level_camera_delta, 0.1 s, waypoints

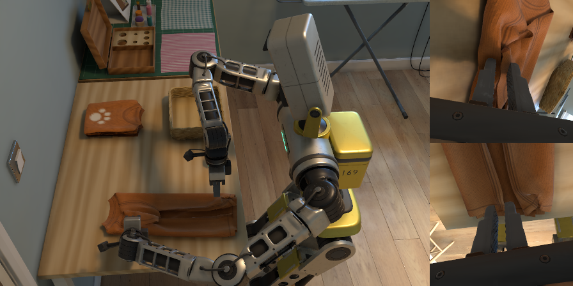R 8 1159 908, 2 99 -17, -5 17 98, 10. L -253 1239 829, -12 64 76, 0 -76 65, 15. Base. Camera 1271, 0 72 69, 100 0 0

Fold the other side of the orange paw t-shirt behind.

R500501500499500500500 L500500502500500500505 B500500500
